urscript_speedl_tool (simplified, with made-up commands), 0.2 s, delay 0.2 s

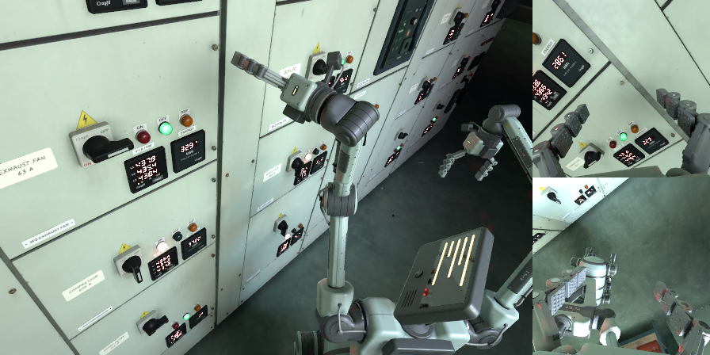R 721 640 792, 0 100 0, 100 0 1, 116. L 7 274 626, -72 0 70, 60 51 61, 116. Camera 1805, 8 67 74, 99 -12 0

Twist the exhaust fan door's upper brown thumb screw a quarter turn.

halt
